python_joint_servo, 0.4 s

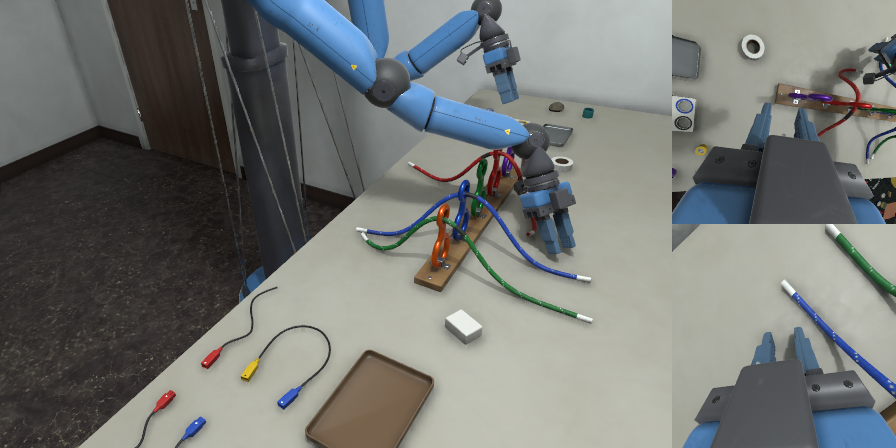R joints -24 41 33 -33 -57 68, 702 -51 782, 48 -28 -83, -51 -86 0, 30. L joints 22 0 128 21 -106 -10, 466 292 945, 44 -19 -88, -1 -98 21, 35. Torso joints 675. Base. Camera 813 -991 1442, -48 67 -56, 83 55 -6
right.servo_j([-0.415, 0.722, 0.568, -0.568, -0.994, 1.191])
right.gripper.move(0.030)
left.servo_j([0.389, 0.000, 2.230, 0.363, -1.847, -0.180])
left.gripper.move(0.035)
torso.move(0.675)
base.move(0.000, 0.000, 0.000)

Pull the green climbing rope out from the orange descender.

right.servo_j([-0.420, 0.530, 1.088, -0.486, -1.282, 1.012])
left.servo_j([0.168, -0.061, 2.269, 0.288, -1.788, -0.074])
